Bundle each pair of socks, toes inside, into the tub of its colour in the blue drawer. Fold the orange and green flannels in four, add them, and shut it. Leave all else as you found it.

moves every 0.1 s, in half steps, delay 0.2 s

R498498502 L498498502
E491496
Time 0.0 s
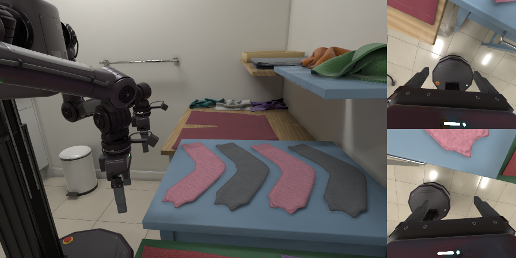C520 R453592382500600500517500401110e419495322 L450593470500600500517500401110e368561502

E467487
L498500500 E435473
E402460
E379450
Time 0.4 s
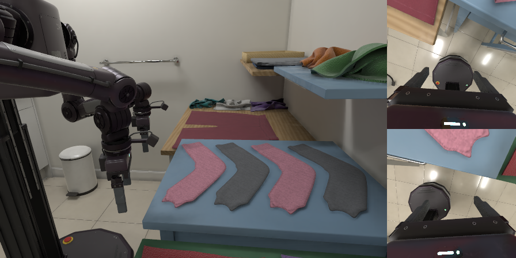C520 R453591382500600500517500401110e419495322 L450593470500600500517500401110e369561502

E368446
E372448
E390455
E421467
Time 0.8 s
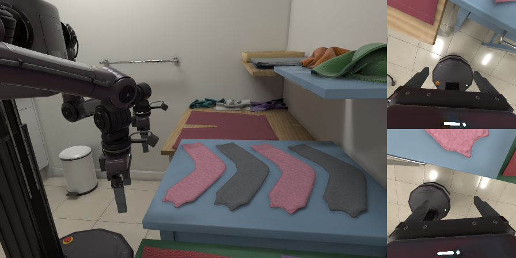C520 R453591382500600500517500401110e419495322 L450593470500600500517500401110e369561502

hold
hold
hold
hold
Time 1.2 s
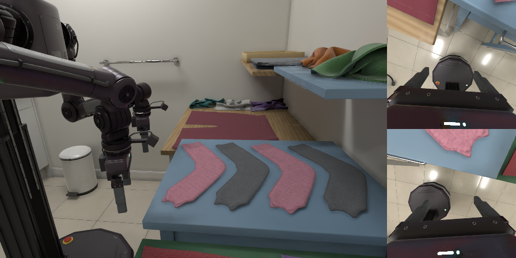C520 R453591382500600500517500401110e419495322 L450593470500600500517500401110e368561502

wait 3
E504500
E524501
E555502
E589502
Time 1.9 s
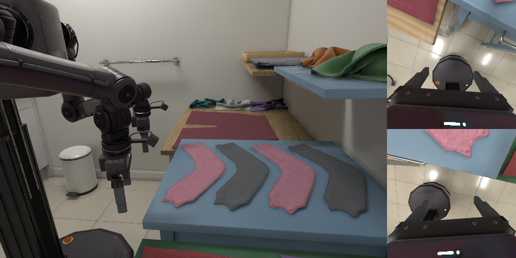C520 R453591382500600500517500401110e419495322 L450593470500600500517500401110e368561502

E616502
E631503
E632503
E618503
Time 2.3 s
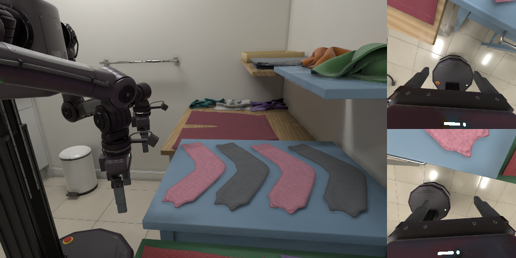C520 R453591382500600500517500401110e419495322 L450593470500600500517500401110e368561502

E591502
E555501
hold
hold
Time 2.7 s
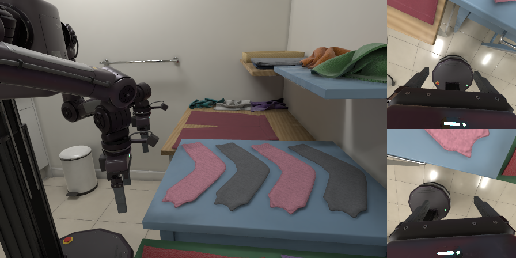C520 R453591382500600500517500401110e419495322 L450593470500600500517500401110e369561502

hold
hold
hold
hold
R500484502500500496460 L500484506500500496460
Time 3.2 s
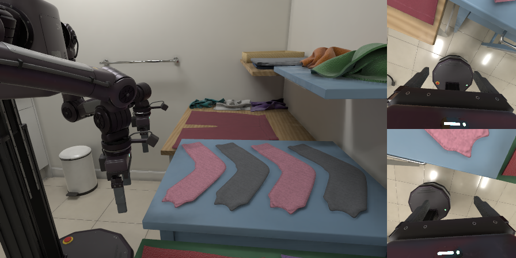C520 R453591382500600500517500401110e419495322 L450593470500600500517500401110e369561502

R502468506502500492460 L500466512502500492460
R504446516502500486460 L503446520502500486460
R511432526501500482500 L507432530501500482460
R517440534503500480460 L511438540503500480460
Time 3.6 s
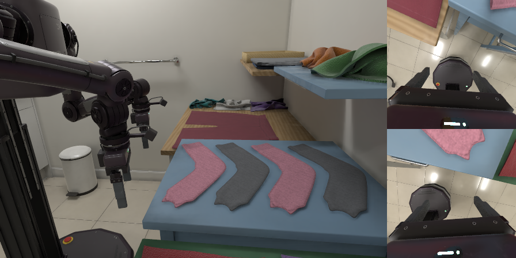C520 R454587382504600501517500401110e418494322 L451588471504600501517500401100e368561504

R523456541503500480460 L513454546503500480474
R527468551503500480472 L515466550503500480500
R534474561503500480500 L518470554503500480500e482498516
R542476571503500480500 L520474559503500482500e480498507
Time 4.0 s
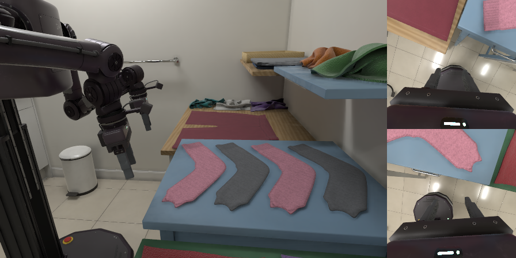C520 R458575390519598503517500401058e418492321 L453576480519598503517499401052e367560510

R548480579503500480500 L522478563503500482500e478498499
R550484587503500482500e584502564 L522484567503500482500e476498493
R550488587501500482500e584484570 L522488565503500482500e478500491
R540492567502500486500e562486558 L517494552504500486500e486500490
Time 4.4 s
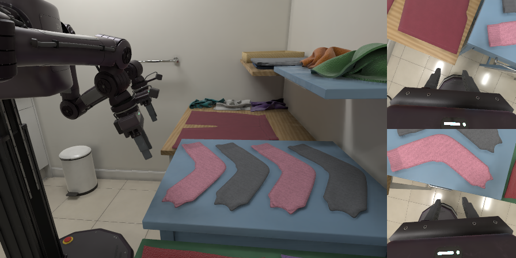C520 R468571406533594506517500401052e431496329 L458571493533594505517499401052e363560511

R523496543502500492500e535496537 L511496534502500490500e492500492
R511498520 L504496516e498500498
Le502500502
hold
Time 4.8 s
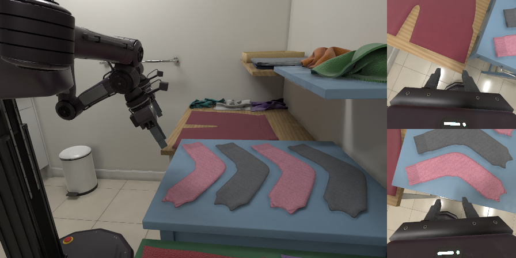C520 R476569419541591507517500401052e444494342 L462569503542591506517499401052e359560509

hold
hold
hold
R496498500 L496498500
R496496500
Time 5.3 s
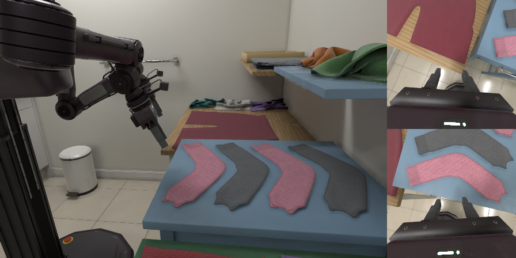C520 R477570419541591507517500401052e445494342 L462569503542591507517500401052e358560509

hold
hold
hold
B503499497
B511497489
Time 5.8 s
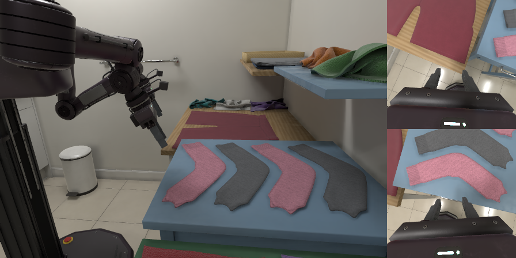C520 R476569419541591507517500401052e445494342 L462569503542591507517500401052e358560509

L500500500 B521494477
B532490466
B540487458
R502502498 B545485453
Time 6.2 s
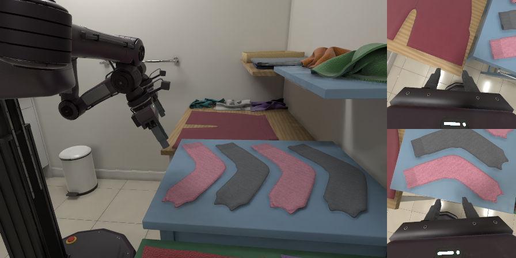C520 R479569415542591505513500401052e446494339 L468569499542590505513499401052e366560508

B547485451
B546485452
B542487456
B535489462
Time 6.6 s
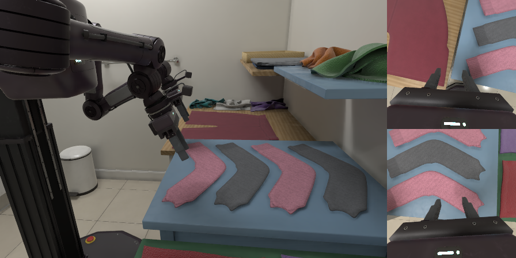C520 R495570395542591500499500400052e451494325 L496570480542591499499499400052e395560504

B526492471
B516495483
hold
hold
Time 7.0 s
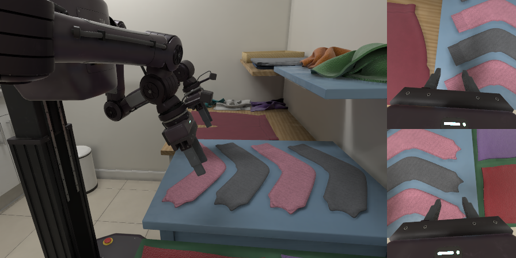C520 R505570376541591495488500401052e453494312 L516569461542591495487500401052e418560497

hold
hold
R504502499500500500500
hold
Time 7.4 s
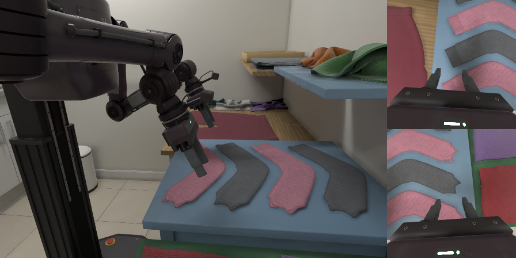C520 R505569375542591494487500401052e453494311 L516569460542591494487500401052e419560496

hold
hold
hold
hold
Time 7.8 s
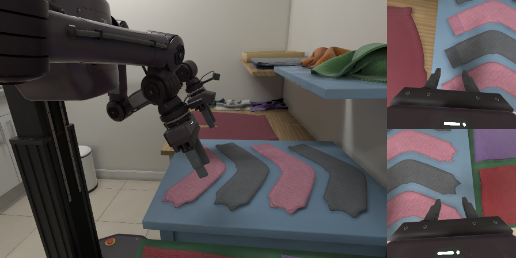C520 R506569375542591494487500401052e453494311 L517569459542591494487500401052e420560496

E503504
E519519
E539539
E548548
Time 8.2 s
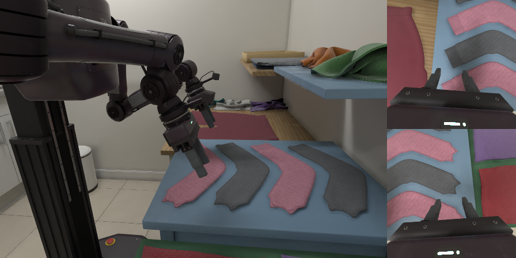C520 R506569375542591494487500401052e453494311 L517569459542591494486500401052e420560496

E538537
hold
hold
hold
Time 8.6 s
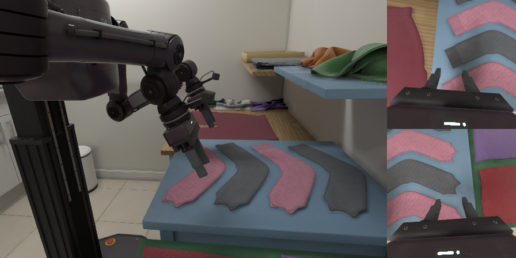C520 R506569375542591494487500401052e453494311 L517569459542591494487500401052e420560496

hold
hold
hold
R516498502 L516498496
R538500501 L537500489
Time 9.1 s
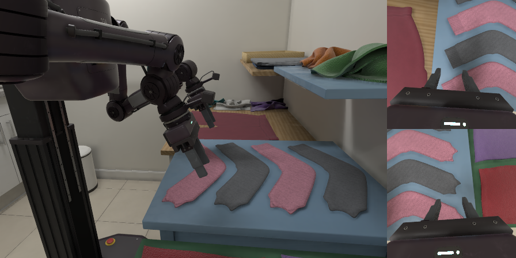C520 R506569375542591494487500401052e453494311 L517569459542591494486500401052e420560496

R570502499 L566504479
R595506500 L587506472
R601508501 L595508471
R597510499e539500533 L591510472
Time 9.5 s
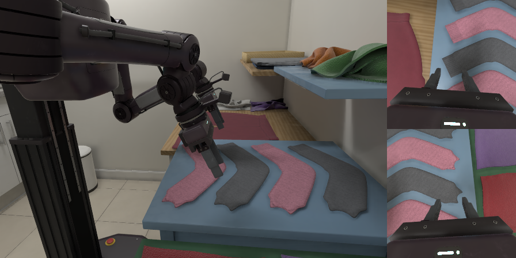C520 R518570375542591494487500401052e456494313 L528570456542591494487500401052e428560493

R589512500e539500537 L583514475
R583516499e537506539 L576516476
R573520501 L568520479
R563520500 L560522482
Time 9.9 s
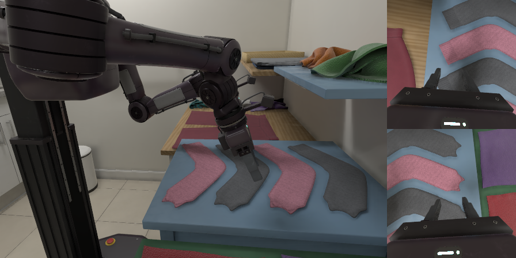C520 R539573375541591494487500401052e464495320 L548573450541591494487500401052e446558485

R553524501 L551524485
R547526502 L543526488
R538534501 L537534491
R530540500 L529542492
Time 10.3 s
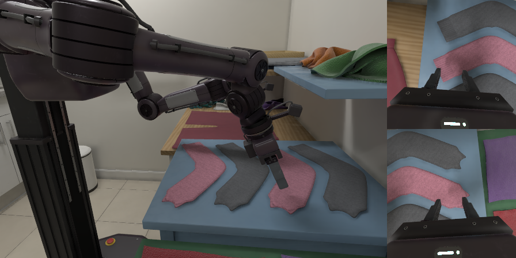C520 R553579374541591494487500401052e471497328 L562579446541591494487500401052e456555481

R518536500 L515538494
R506528501 L506528497
R498520502 L500518500
R496512501e505502509 L496514503
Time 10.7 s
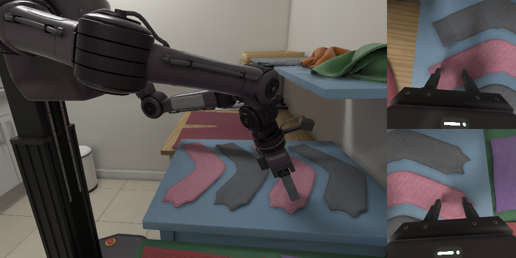C520 R559587374542591494487500401052e474501333 L567587444542591494487500401052e460553480

R498506500 L496508503
R498502500500502500500
hold
hold
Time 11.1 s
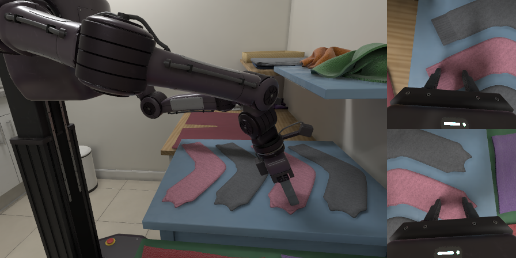C520 R559590375542591494487500401052e474502334 L567590444542591494486500401052e460553480

R498502500 L498502500
L498504500
R498504500
L498506502
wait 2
R498504502500500500497 L498506500500500502497
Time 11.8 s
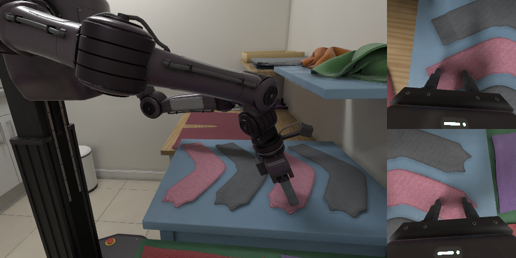C520 R559590374542591494486500401052e474502335 L567590444542590494486500401052e460553480

R499504504 L498506498
R499504506 L497506494
R499504510500500500508 L497504490500502500508
R498504512500498500497 L497504490500500500497
R498504512 L497504490
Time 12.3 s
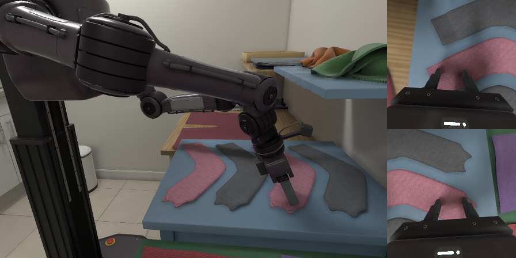C520 R559590375542590494486500401050e474502335 L567590443542591494487500401049e460552480

R498504514 L497504490
R498504514500500502508 L494504489500502502508
R498504512500500502497 L495504491500502502497
R497504510 L497504490
